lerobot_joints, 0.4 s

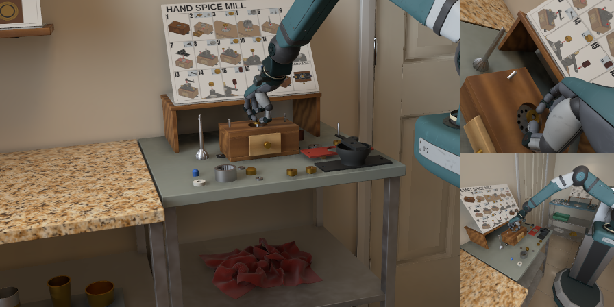R joints 76 53 78 12 -9, 236 -678 920, -8 -3 -100, 35 -94 0, 8, tips 18 30 107, 18 62 108, 6 44 64. Torso joints 672. Base. Camera 668 751 1273, -23 -93 -28, -97 25 -5
{"j1.pos": 76.2, "j2.pos": 52.8, "j3.pos": 77.7, "j4.pos": 12.2, "j5.pos": -8.6, "grip.pos": 9, "thumb_x.pos": 18.2, "thumb_y.pos": 30.1, "thumb_z.pos": 106.7, "index_x.pos": 17.8, "index_y.pos": 62.4, "index_z.pos": 107.9, "middle_x.pos": 6.2, "middle_y.pos": 44.5, "middle_z.pos": 64.1, "t1.pos": 671.7, "forward.pos": 0.0, "left.pos": 0.0, "turn_left.pos": 0.0}

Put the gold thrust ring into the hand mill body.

{"j1.pos": 76.2, "j2.pos": 53.1, "j3.pos": 77.9, "j4.pos": 11.7, "j5.pos": -8.5, "grip.pos": 0, "thumb_x.pos": 17.4, "thumb_y.pos": 32.0, "thumb_z.pos": 105.5, "index_x.pos": 18.7, "index_y.pos": 57.4, "index_z.pos": 105.4, "middle_x.pos": 6.2, "middle_y.pos": 44.5, "middle_z.pos": 64.0, "t1.pos": 671.7, "forward.pos": 0.0, "left.pos": 0.0, "turn_left.pos": 0.0}
